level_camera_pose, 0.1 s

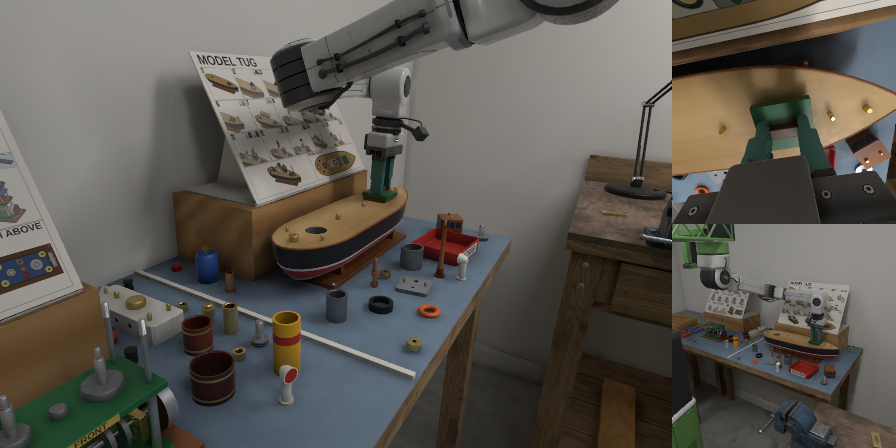R 111 244 1005, -5 100 -1, 51 3 86, 31. Base. Camera 376, 1 32 95, 100 -3 0
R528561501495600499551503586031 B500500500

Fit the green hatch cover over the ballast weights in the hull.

R527561501496600499551503586024
